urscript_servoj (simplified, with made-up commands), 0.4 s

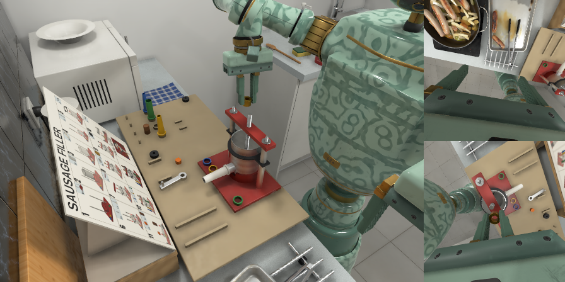R joints 119 48 -92 120 -98 101 -34, 374 -147 334, 5 20 -98, 97 -25 0, 21. L joints 136 46 -115 81 162 -127 77, 476 325 412, 0 0 -100, 0 -100 0, 110. Torso joints 418. Base. Camera 741 336 730, -35 -65 -67, -88 48 -1
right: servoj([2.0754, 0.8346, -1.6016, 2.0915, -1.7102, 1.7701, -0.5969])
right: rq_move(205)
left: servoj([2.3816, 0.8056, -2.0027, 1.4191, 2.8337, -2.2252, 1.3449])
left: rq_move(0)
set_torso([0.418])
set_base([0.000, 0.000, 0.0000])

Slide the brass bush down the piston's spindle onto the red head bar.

right: servoj([2.0600, 0.8278, -1.6009, 2.1129, -1.7162, 1.7523, -0.5781])
right: rq_move(255)
set_base([0.000, 0.000, 0.0001])
